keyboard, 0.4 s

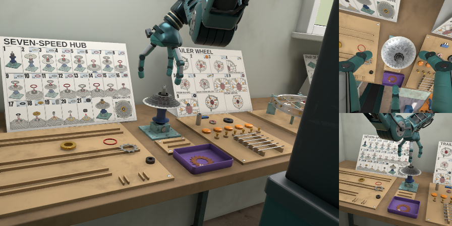R -2 174 892, 0 100 1, 98 0 22, 118, tips 0 -67 153, 58 34 153, -58 34 153. Base. Camera 367, 4 32 95, 99 -11 0

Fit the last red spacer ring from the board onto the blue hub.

> a19 r2 s18 e6 x29 thumb 0 9 0 index -12 -7 0 middle 13 -8 0
